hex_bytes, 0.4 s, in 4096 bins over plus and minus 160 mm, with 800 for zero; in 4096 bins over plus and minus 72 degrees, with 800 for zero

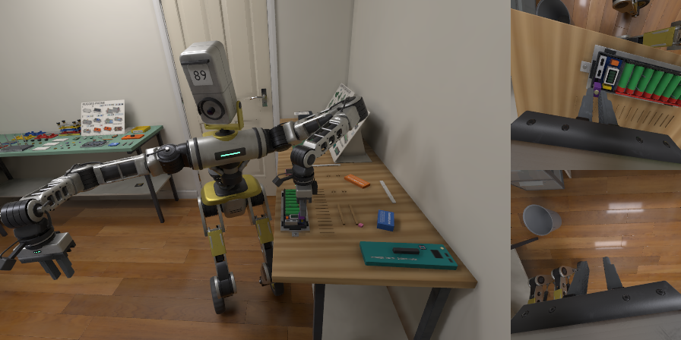R -582 520 472, 0 100 0, -100 0 -9, 27. L 118 532 688, 0 100 1, 10 -1 99, 11. Base. Camera 612, -4 46 89, 100 9 0

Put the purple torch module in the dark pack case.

800800800800800800C1B7F77FD82C8058017FFFFF800800800
